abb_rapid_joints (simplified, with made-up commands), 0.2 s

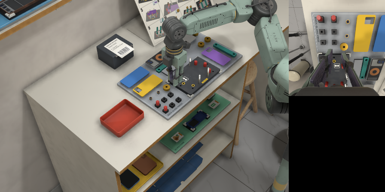R joints 46 108 -77 114 111 -94 -18, 634 107 931, 0 -1 -100, 100 -1 0, 25. Torso joints 604. Base. Camera -126 984 2080, 50 -46 -73, -72 -69 -5
MoveAbsJ [45.9,108.0,-77.2,114.5,111.4,-93.9,-18.1], v10, fine, tool0;
g_MoveTo 25.2;
Set_torso [603.7];
Set_base [0.0,0.0,0.0];

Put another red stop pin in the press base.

MoveAbsJ [39.6,109.6,-77.9,115.2,112.8,-92.3,-11.2], v300, fine, tool0;
